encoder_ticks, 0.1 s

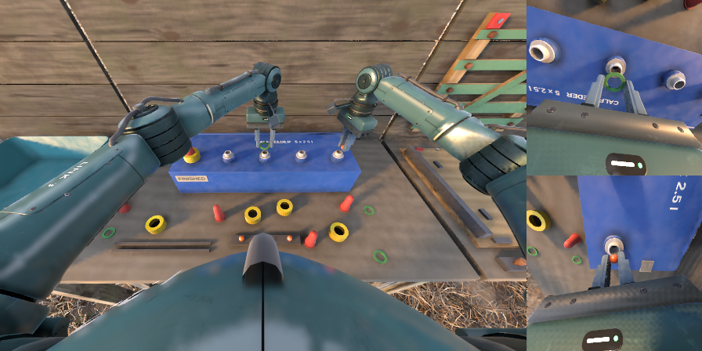R joints 77 36 -68 66 75 -98 102, 581 -275 183, 0 1 -100, 96 27 1, 15. L joints 85 -6 -79 36 77 -93 42, 594 -6 182, 1 1 -100, -1 100 1, 35. Torso joints 428. Base. Head 0 48. Camera 108 0 555, 67 0 -74, 0 -100 0
2926,2456,1270,2802,2901,933,3208,15,3015,1977,1150,2459,2924,992,2524,35,428,0,0,2048,2047,2592

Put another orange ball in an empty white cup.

2924,2454,1270,2803,2899,935,3211,11,3008,1989,1150,2486,2922,991,2539,27,428,0,0,2048,2048,2591
